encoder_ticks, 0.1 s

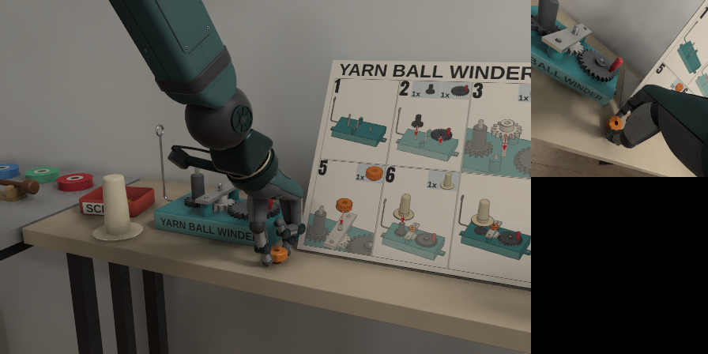R joints 29 29 119 -5 0, 534 -244 757, 0 -1 -100, 88 -48 0, 13, tips 15 27 124, 15 67 125, 6 44 74. Torso joints 479. Base. Camera -150 -388 1062, 94 22 -27, 22 -97 -2
2376,2380,3398,1990,2044,13,15,27,124,15,67,125,6,44,74,479,0,0,2048

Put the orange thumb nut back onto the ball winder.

2376,2380,3398,1989,2044,0,16,37,122,16,57,123,6,44,71,479,0,0,2048
